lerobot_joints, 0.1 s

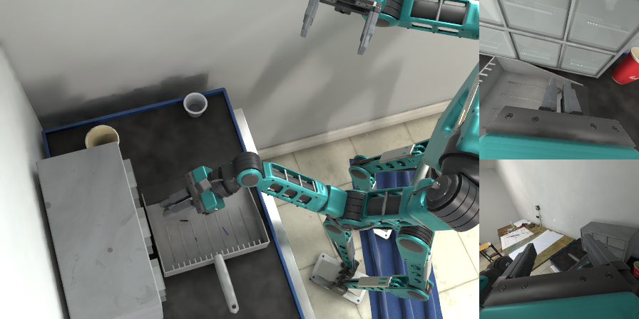R joints 70 -6 -21 93 -91 77 -13, 395 125 475, -15 98 -9, 99 15 -6, 94. L joints 21 -2 15 97 144 64 30, 558 431 48, 59 63 -51, 73 -68 0, 13. Torso joints 201. Camera 359 765 1373, 8 -36 -93, -89 -45 10
{"right_j1.pos": 70.0, "right_j2.pos": -6.5, "right_j3.pos": -20.9, "right_j4.pos": 92.9, "right_j5.pos": -90.6, "right_j6.pos": 77.1, "right_j7.pos": -13.4, "right_grip.pos": 100, "left_j1.pos": 20.7, "left_j2.pos": -1.8, "left_j3.pos": 15.3, "left_j4.pos": 96.9, "left_j5.pos": 143.5, "left_j6.pos": 63.7, "left_j7.pos": 29.8, "left_grip.pos": 14, "t1.pos": 201.0}

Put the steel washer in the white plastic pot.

{"right_j1.pos": 70.1, "right_j2.pos": -6.4, "right_j3.pos": -20.9, "right_j4.pos": 92.9, "right_j5.pos": -90.6, "right_j6.pos": 77.1, "right_j7.pos": -13.4, "right_grip.pos": 100, "left_j1.pos": 20.8, "left_j2.pos": -1.6, "left_j3.pos": 15.5, "left_j4.pos": 98.6, "left_j5.pos": 145.9, "left_j6.pos": 65.8, "left_j7.pos": 27.2, "left_grip.pos": 11, "t1.pos": 200.9}
